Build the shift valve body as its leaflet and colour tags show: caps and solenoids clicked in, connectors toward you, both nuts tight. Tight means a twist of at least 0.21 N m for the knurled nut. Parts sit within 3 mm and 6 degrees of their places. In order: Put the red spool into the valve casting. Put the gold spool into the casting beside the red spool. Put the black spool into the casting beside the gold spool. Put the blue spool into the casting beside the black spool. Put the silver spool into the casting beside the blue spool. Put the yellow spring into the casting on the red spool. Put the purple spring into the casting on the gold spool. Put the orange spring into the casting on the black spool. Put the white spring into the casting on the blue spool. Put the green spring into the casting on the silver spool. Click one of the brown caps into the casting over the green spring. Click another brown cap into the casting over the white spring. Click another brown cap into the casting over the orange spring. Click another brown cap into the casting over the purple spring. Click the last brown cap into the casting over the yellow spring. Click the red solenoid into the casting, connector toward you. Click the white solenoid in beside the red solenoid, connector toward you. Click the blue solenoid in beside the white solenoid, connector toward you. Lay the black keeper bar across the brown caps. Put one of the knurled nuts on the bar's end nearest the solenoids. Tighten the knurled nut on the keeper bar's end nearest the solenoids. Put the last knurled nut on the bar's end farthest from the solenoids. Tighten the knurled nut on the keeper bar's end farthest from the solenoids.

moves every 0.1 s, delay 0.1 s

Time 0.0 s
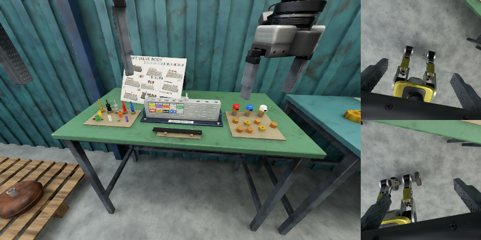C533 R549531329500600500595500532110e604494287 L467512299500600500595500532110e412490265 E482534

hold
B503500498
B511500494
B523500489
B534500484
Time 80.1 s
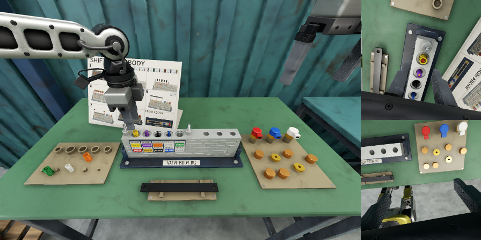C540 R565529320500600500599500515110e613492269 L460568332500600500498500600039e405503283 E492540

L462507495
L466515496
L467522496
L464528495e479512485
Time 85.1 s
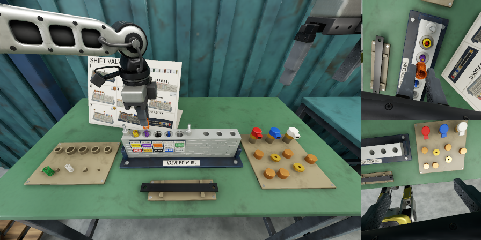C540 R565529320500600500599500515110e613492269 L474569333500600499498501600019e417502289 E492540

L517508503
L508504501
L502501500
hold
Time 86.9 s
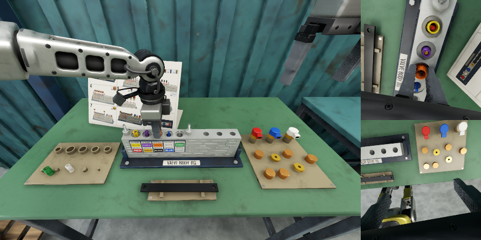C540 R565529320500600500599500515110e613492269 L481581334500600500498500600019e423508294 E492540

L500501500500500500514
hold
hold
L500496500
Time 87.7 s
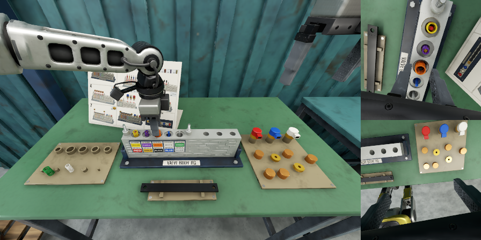C540 R565529320500600500599500515110e613492269 L480576334500600500498500600033e423506293 E492540

L480485495
L471489493e476491486
L463491491
L457493489
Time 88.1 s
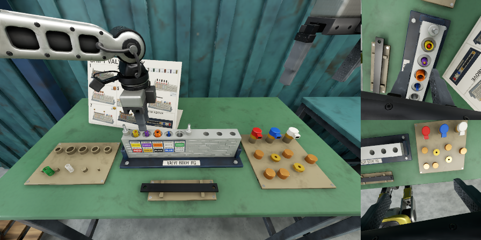C540 R565529320500600500599500515110e613492269 L468569331500600500498500600033e412502287 E492540

L455495488
L456500489
L459507490
L461515490e474508479
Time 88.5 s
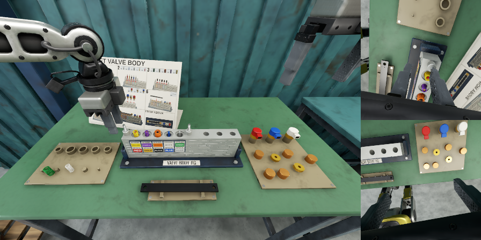C540 R565529320500600500599500515110e613492269 L451569326500600500498500600033e400503279 E492540

L461521490e475510479
L459525490e475513478
L457527489
L456528489
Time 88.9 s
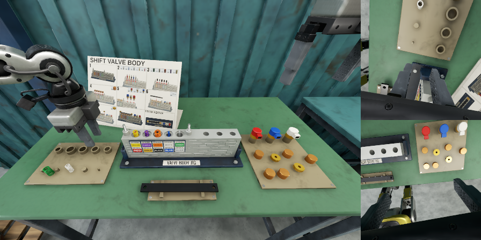C540 R565529320500600500599500515110e613492269 L434578322500600500498500600033e389507269 E492540

L456528489
L459526489
L464523490
L471518493
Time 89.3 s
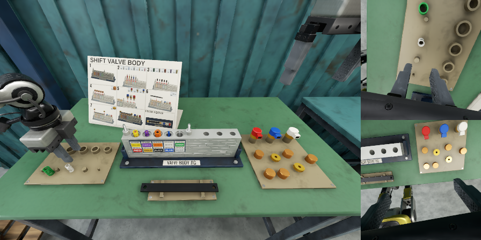C540 R565529320500600500599500515110e613492269 L414590316500600500498500600033e378517256 E492540

L480513495
L488507497
hold
hold
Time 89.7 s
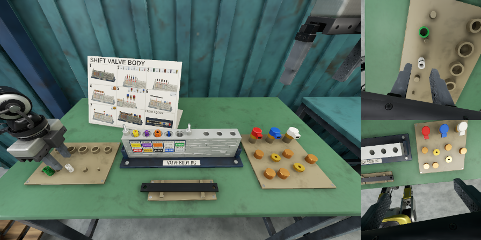C540 R565529320500600500599500514110e613492269 L408594315500600500498500600033e376519253 E492540

hold
L500505501
L500511501
L500514501499499500500
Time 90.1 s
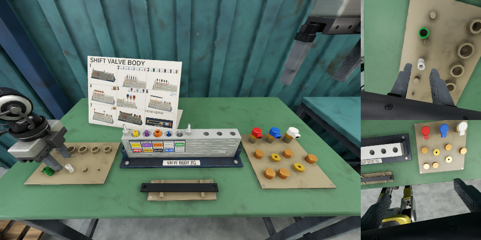C540 R565529320500600500599500515110e613492269 L408596315500600500498500600033e376520253 E492540

L500513501
L500511500
L500509500
L500505500
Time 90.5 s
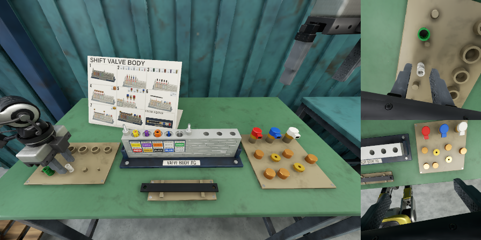C540 R565529320500600500599500515110e613492269 L408601315500600499497501600033e377521255 E492540

L500502500
hold
L500500500500500500468
hold
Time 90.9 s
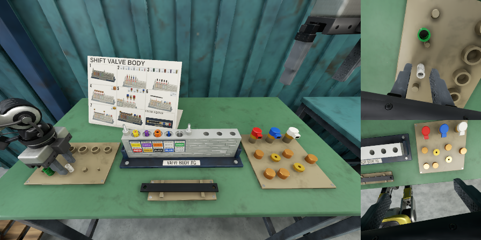C540 R565529320500600500599500515110e613492269 L408602315500600499497501600032e377522255 E492540

hold
hold
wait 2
L500493500
L501486500
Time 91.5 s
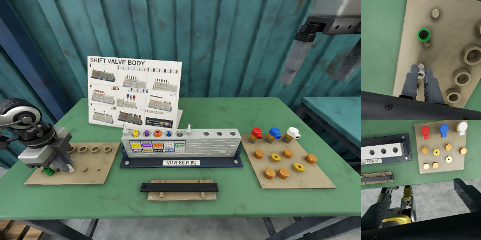C540 R565529320500600500599500515110e613492269 L408602315500600499497501600013e377522255 E492540

L504481501
L508481502
L516482503
L523483505500500500500
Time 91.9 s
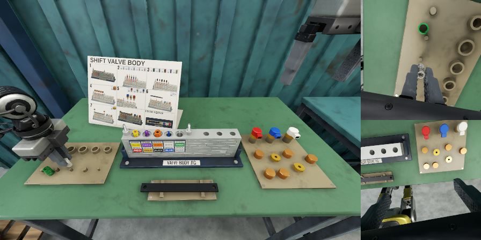C540 R565529320500600500599500515110e613492269 L410594316500600499497501600013e377520255 E492540

L531481507
L538478508e515485522
L543476509e519482525
L544475510e522483526
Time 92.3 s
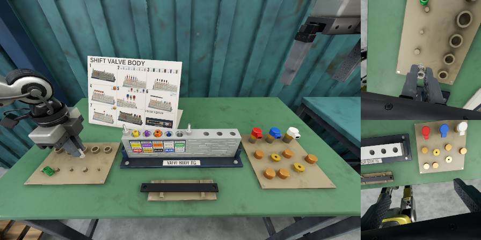C540 R565529320500600500599500515110e613492269 L427584320500600500497500600013e383513265 E492540

L544475510e524483525
L544475510
L541477509
L537480507
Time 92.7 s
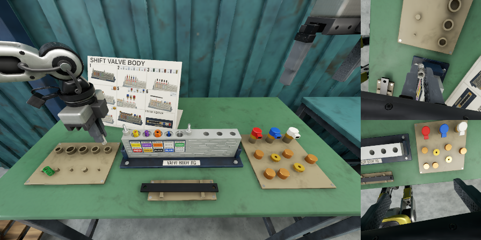C540 R565529320500600500599500515110e613492269 L446573324499600499497501600013e394506275 E492540

L534486507501501499500
L533492508
L537498509500500500500
L543502510e535496521
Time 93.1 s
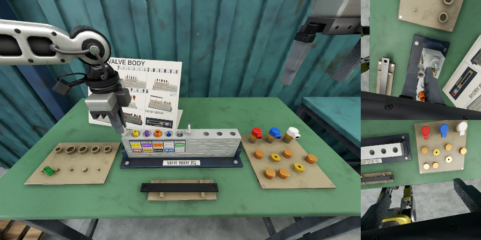C540 R565529320500600500599500515110e613492269 L461569327500600500498500600013e405504283 E492540

L547504510
L548504511
L544504510
L538503508
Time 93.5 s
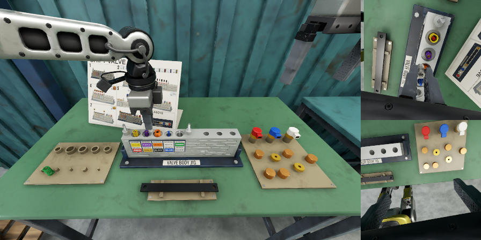C540 R565528320500600500599500515110e612492269 L479570331499600499498501600013e418503290 E492540

L528502506
L519502504
L509501502
hold
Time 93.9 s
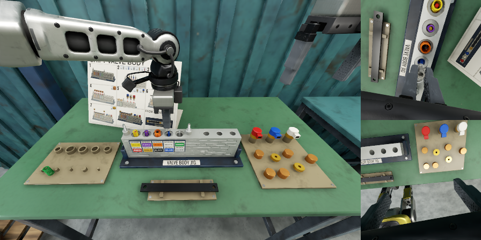C540 R565528320500600500599500515110e612492269 L490571334500600500498500600013e430505295 E492540

L500500500
hold
L500501500
L499505501501500500500
L498509501
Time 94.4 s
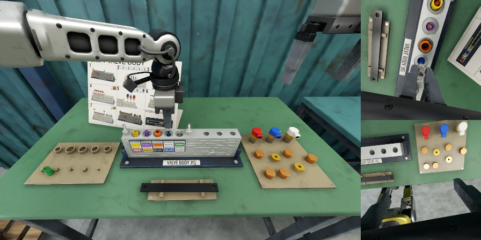C540 R565528320500600500599500515110e613492269 L490572334500600500498500600013e430506295 E492540

L498509501
L499508500
L500511500
L500514500
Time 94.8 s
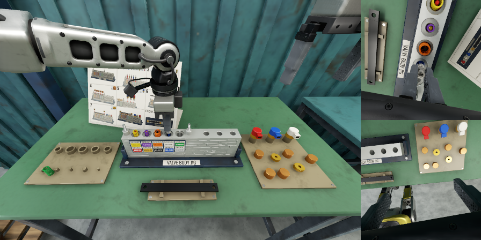C540 R565528320500600500599500515110e613492269 L489575334500600501498499600013e429507295 E492540

L500513500
L500511500
hold
L500502500
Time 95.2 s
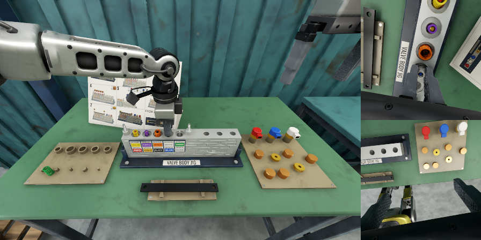C540 R565528320500600500599500515110e613492269 L489581334500600501498499600013e430510296 E492540

hold
hold
L500501500500500500514
hold
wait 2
